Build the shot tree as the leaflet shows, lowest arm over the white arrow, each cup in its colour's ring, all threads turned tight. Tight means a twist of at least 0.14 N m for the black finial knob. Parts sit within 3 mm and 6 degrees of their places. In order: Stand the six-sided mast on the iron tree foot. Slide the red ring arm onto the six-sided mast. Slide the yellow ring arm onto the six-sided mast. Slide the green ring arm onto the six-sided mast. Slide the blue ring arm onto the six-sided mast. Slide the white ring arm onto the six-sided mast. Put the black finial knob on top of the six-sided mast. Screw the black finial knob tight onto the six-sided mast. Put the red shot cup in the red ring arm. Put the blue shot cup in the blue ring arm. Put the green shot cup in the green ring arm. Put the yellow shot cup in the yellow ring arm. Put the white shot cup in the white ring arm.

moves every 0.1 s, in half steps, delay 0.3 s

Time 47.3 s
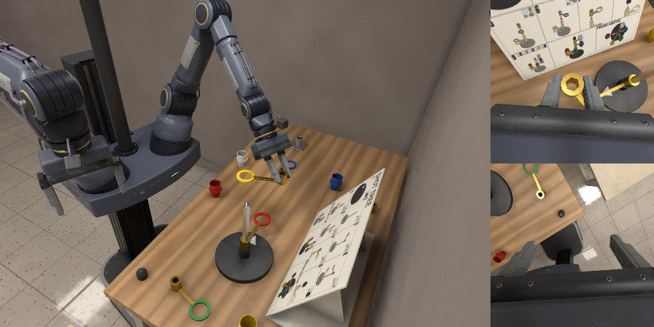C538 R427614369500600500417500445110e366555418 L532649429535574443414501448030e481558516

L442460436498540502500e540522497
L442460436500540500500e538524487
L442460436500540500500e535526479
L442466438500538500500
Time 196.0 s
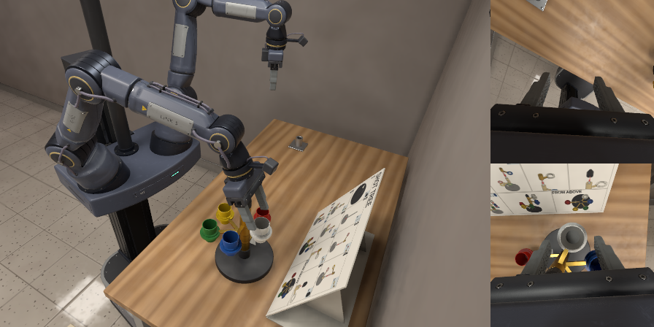C538 R513639387534593484457500410063e418566419 L529615518499600500494500400064e456554547

R480438509
R486464506
R492484502
hold
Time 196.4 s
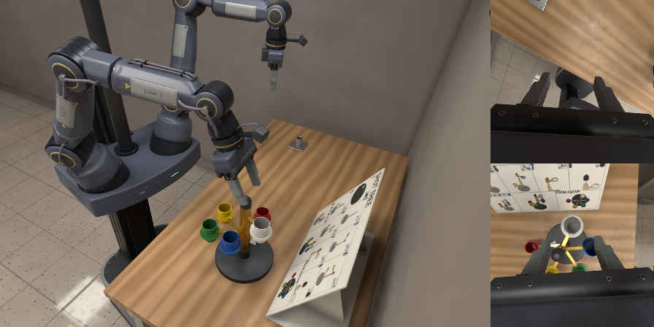C538 R507621389534593484457500410063e412561422 L529615518499600500494500400064e456554547

hold
hold
hold
hold
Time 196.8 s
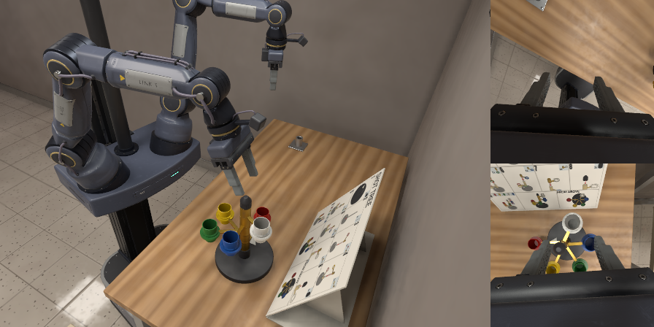C538 R506619390534593484457500410063e411561422 L529615518499600500494500400064e456554547

hold
hold
R498498500
hold
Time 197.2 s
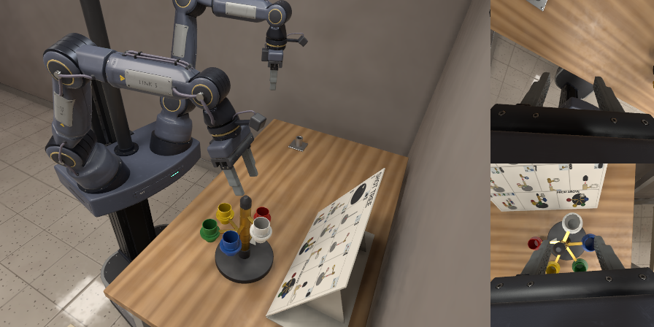C538 R506619390534593484457500410063e411561422 L529615518499600500494500400064e456554547

hold
hold
hold
hold
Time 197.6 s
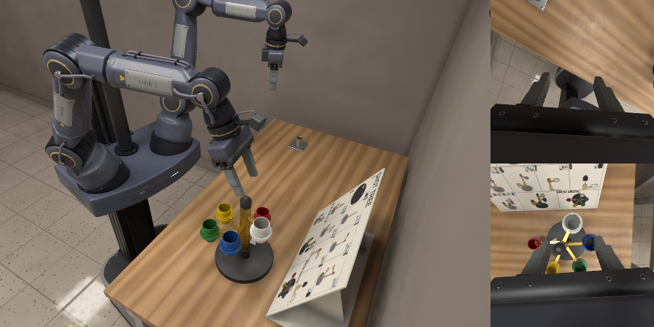C538 R506619390534593484457500410063e411561422 L529615518499600500494500400064e456554547

done
